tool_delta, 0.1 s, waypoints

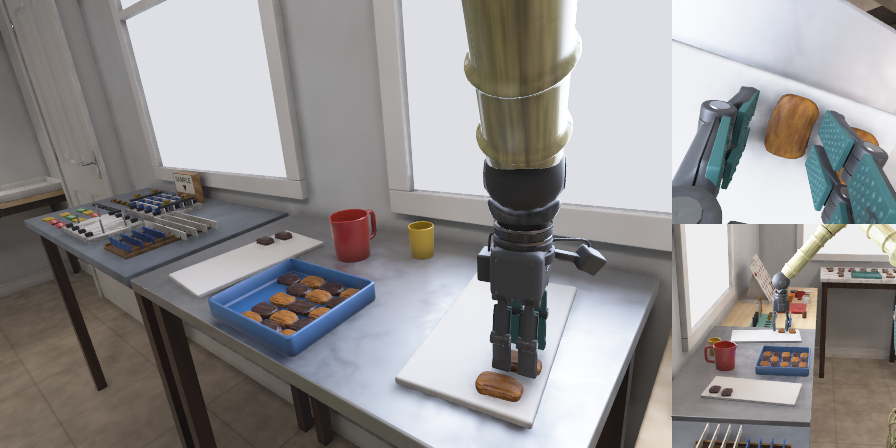R 196 353 468, 0 100 2, -55 1 -83, 50. Base. Camera 391, -4 32 95, 99 12 0

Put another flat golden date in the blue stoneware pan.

R501502505500500502500 B500500500
